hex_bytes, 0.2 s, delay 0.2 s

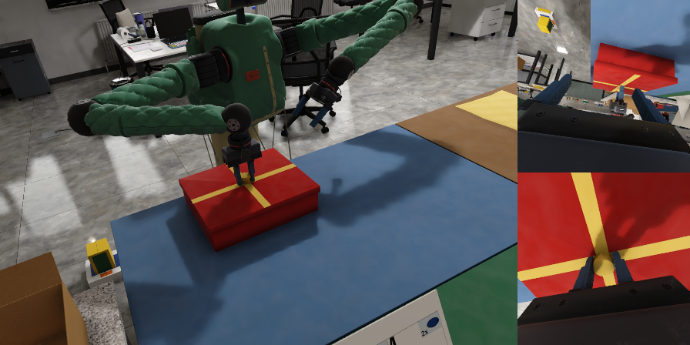R -109 655 1006, 0 100 0, -90 0 -45, 33. L 103 573 1246, -67 67 -32, 43 -1 -90, 110. Camera 761, -5 53 84, 99 10 0

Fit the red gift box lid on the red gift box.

8048007CE800800800FF08008007FF800800800000
